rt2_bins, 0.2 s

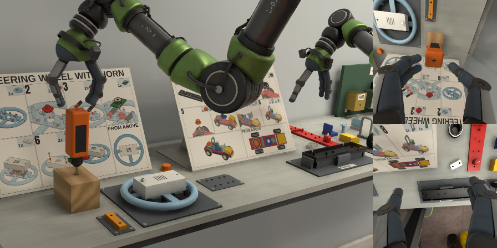R 618 -139 193, 14 5 -99, 30 -95 0, 126, tips 0 -75 146, 12 74 147, -12 74 147. L 402 597 247, -1 0 -100, -30 95 1, 53, tips 0 36 145, 12 -34 147, -12 -34 147. Base. Camera -691 721 524, 90 -32 -28, -31 -95 7

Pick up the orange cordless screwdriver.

0 128 128 128 128 128 128 0 128 128 128 128 128 128 128 128 128 128 128 103 128 128 128 146 128 128 128 128 128 128 128 128 128 128 128 128
